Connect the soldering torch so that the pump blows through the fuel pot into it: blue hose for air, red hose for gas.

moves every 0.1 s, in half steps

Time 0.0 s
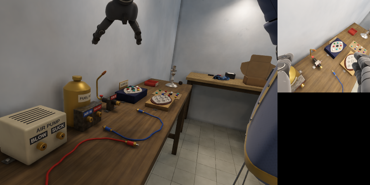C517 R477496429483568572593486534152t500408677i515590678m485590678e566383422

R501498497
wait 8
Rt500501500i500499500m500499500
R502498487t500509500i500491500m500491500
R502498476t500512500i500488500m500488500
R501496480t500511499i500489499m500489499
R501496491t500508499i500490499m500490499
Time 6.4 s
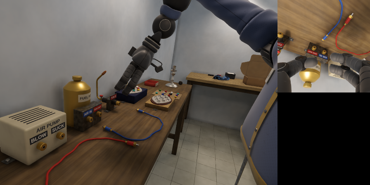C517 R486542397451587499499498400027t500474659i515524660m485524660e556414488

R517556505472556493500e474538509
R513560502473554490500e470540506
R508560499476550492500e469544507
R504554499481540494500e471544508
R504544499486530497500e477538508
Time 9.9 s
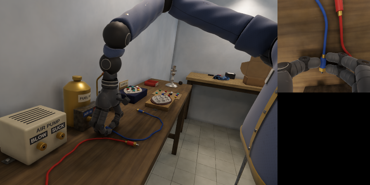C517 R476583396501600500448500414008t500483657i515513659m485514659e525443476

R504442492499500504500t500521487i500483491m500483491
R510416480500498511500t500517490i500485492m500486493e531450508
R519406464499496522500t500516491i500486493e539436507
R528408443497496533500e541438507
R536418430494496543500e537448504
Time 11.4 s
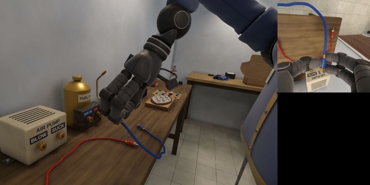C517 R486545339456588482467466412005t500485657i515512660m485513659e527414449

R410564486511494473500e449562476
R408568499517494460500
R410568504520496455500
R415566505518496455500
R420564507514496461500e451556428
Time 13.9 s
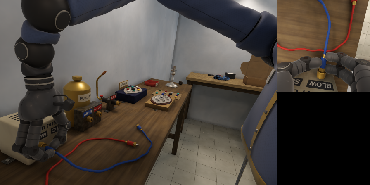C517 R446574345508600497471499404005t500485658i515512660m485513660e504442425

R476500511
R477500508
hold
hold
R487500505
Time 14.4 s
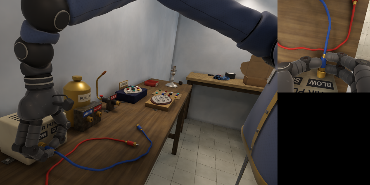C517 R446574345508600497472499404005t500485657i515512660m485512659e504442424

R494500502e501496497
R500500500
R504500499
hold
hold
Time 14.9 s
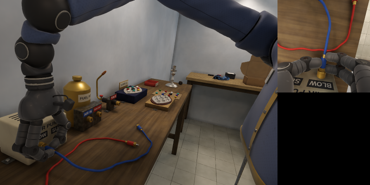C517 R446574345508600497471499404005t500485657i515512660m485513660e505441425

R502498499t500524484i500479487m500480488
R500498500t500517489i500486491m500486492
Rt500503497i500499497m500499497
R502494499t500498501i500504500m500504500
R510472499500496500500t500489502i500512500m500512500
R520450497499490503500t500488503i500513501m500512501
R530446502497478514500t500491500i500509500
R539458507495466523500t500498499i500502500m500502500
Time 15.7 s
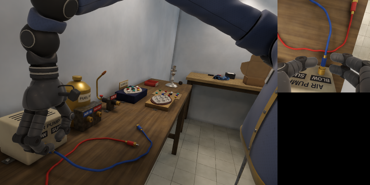C517 R449567345504600497479498402029t500473660i515525660m485525660e508434428

R541468515497456533500t500501499m500499500e542444557
R545478518498452541500e547446560
R545486518498450543500e544454559
R543492519502450542500
R541494519508450542500
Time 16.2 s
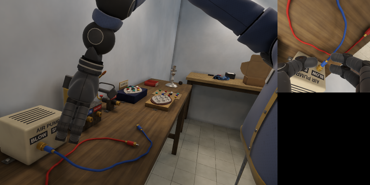C517 R459561350471595491524498403028t500474659i515524660m485524660e520420442

R541498519512450538500
R541498519517448534500e523480522
R540500522521446529500e521480512
R539500520527444522500
R537498521531444515500
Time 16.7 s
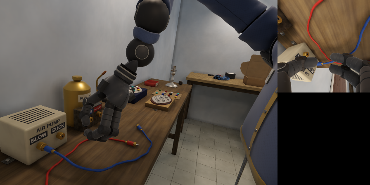C517 R469561356450586486564525427028t500474659i515524660m485524660e526413446

R537498521533446509500
R536498519535446509500e517478500
R536498517534444507500e518476496
R536498517534444507500e517478500
R537498521534444507500e517482505
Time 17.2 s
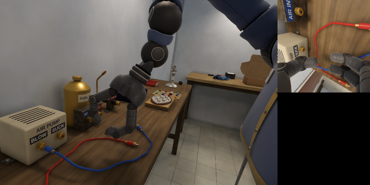C517 R479561361450586487586547478028t500474659i515524660m485524660e531407446

R537500521536444504500e515486507
R536498519534444501500e517484507
R535498519534444494500e519482506
R535498519534444488500e522482507
R534498518532446482500e520484508
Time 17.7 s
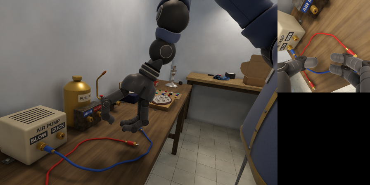C517 R489561367457590490582543537027t500474659i515524660m485524660e536402447

R532500518529448475500e517486505
R530504519525448470500e509490501
R530512519522448467500
R529518517519448465500
R526530512515448469500
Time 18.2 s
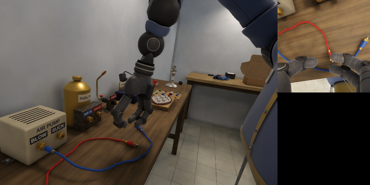C517 R497564373486599497560511579027t500474659i515524660m485524660e538400446

R519540510510450473500e467526480
R511544507507460483500
R504538501504472492500
R503522497501486497500
hold
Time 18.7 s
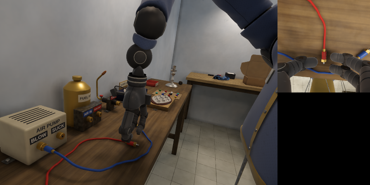C517 R500574375500600500533500594027t500474659i515524660m485524660e531405441

R501498497
R501498497500500500500
hold
R499502498
R500520500500496500500
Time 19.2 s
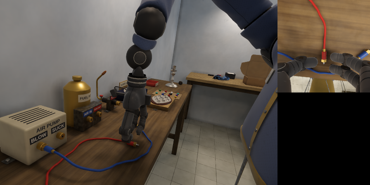C517 R500574375500600500533500594027t500474659i515524660m485524660e530406441

R501538502500494500500
R500542500500496500500e474532492
R501534497
R501518497501498502500
hold
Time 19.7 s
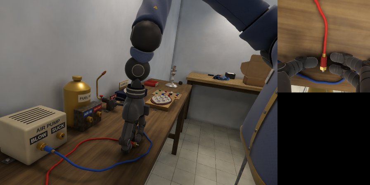C517 R500583375500600500529500596027t500474659i515524660m485524660e525412440

hold
Rt500504500i500496500m500496500
Ri500495500m500495500
Rt500504500i500495500m500495500
Rt500503500i500495500m500495500
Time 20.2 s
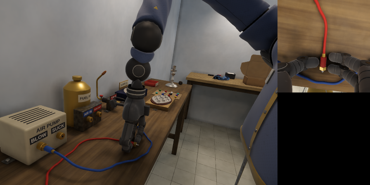C517 R500583375500600500529500596020t500478659i515520660m485520660e525412440

Rt500503500i500495500m500495500
Rt500503500i500495500m500495500
Rt500504500i500495500m500495500
Rt500504500i500495500m500495500
Rt500500499i500499500m500499500
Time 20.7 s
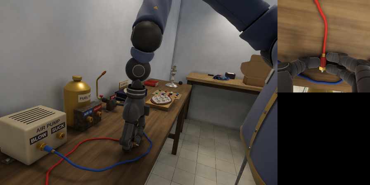C517 R500583375500600500529500596011t500481659i515514660m485515660e525412440

Rt500508495i500493496m500493496
Rt500518488i500486491m500486491
Rt500524483i500481487m500480487
Rm500481488
Rt500523485i500480488m500480488
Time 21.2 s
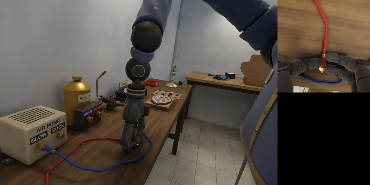C517 R500583375500600500529500596006t500484657i515513659m485513659e525412440

Rt500521486i500481489m500481489
Rt500518489i500483491m500483491
Rt500516491i500485493m500486493
hold
Ri500485492m500485492
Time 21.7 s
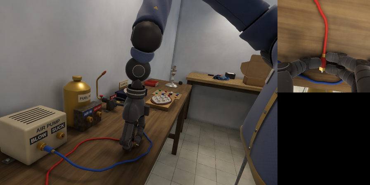C517 R500583375500600500529500596007t500484658i515513660m485513660e525412440

hold
hold
R501474497500504500500
R502446499501510502500
R506428506499524504500
R511422513497538510500e559450540
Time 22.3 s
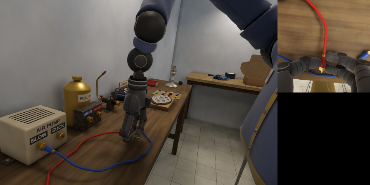C517 R501574376498600500537501593007t500484658i515513660m485513659e531406443

R517422524495550515500e570450554
R522426531493556515500t500519489i500483490m500483491e575454560
R526436537492560513500t500521486i500481488m500482489e575462560
R527442541491562512500t500523485i500479487m500480488e573466555
R528450543492562507500e568472552
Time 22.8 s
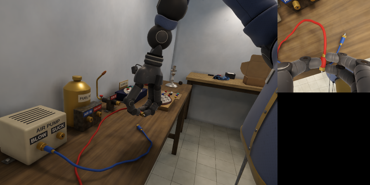C517 R506556385485599497577514562006t500484658i515513660m485513659e551393457

R528454543492562503500e564478547
R528460543493562498500e560482544
R526462544492562496500e561486540
R522466545494564494500e549508559
R521470548495564491500e540526575
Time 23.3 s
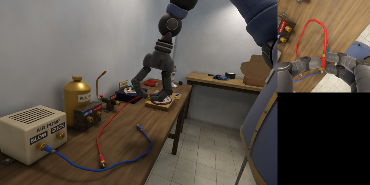C517 R513546397484599499598516509006t500484658i515513660m485513659e568389470

R518476551495562491500
R514482552495562493500
R511488554495564498500e535528562
R504498554496564501500e524548574
R494510555496564506500e518546563
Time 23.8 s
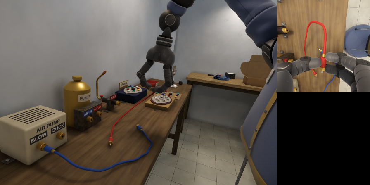C517 R516542412488599501587511452006t500484658i515513660m485512659e578397488

R487520552496562508500e511540549
R480526545494562508500e497560558
R476532540494562508500e488566555
R471538538494562506500e482556538
R468540535492562503500e481544524
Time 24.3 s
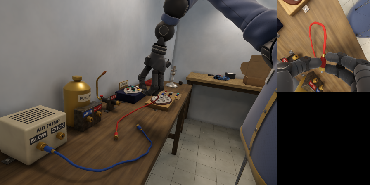C517 R510550425482598503546511412006t500484658i515513660m485512659e577411500

R465544534490562497500e478542521
R464546536491562493500e473544518
R460550536492560488500e465548515
R458552536492558484500e458556513
R456552533493554481500e456578524
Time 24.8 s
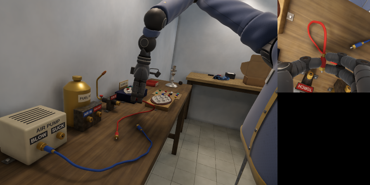C517 R500564435493600502492501400006t500484658i515513660m485512659e568422504

R457550528493546481500e456584524
R463546522497534486500t500521486i500480487m500481488e460568514
R471534513500522494500t500519489i500482489m500483490e472554510
R484516504502510499500t500517490i500484490m500485491e486536509
Rt500516491i500485491m500486492
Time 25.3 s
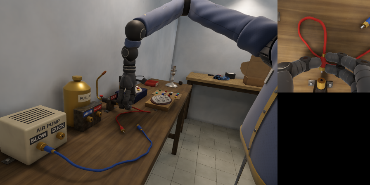C517 R492575441504600498465500406006t500484658i515513660m485512659e560438508

R501496497501500502500
R501498497
R499498498
R494494500499498498500
R487490500499498496500
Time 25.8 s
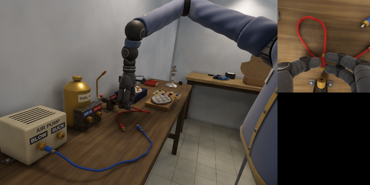C517 R491574441503600498465500406007t500483658i515512660m485512659e559438508

R485490501499498496500
R488494502
R489496504
R489498504
R486498503
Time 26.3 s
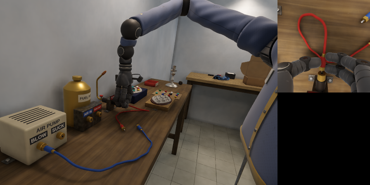C517 R488573442505600498466499406007t500483658i515512660m485512659e558438507

R486498503
R484496504500498500500t500518489i500484490m500485491
R481496507500496500500t500520487i500482488m500483490
R477496508t500522485i500480487m500481488
R476496509t500524483i500480488m500480488
